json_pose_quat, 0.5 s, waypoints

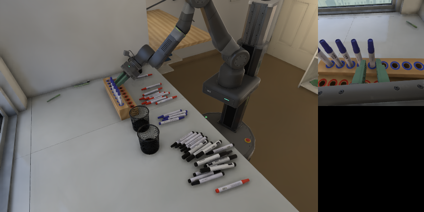R 658 -346 937, 84 -19 -51, -21 -98 1, 20. Base. Camera 1084 435 1503, -51 -56 -65, -71 70 -4
{"arm": {"position": [0.658, -0.346, 0.937], "rotation": [0.058, 0.865, -0.090, 0.490], "gripper": 0.020}, "base": [0.000, 0.000, 0.000]}

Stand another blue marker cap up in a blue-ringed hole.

{"arm": {"position": [0.614, -0.215, 0.943], "rotation": [0.092, 0.947, -0.181, 0.248]}}
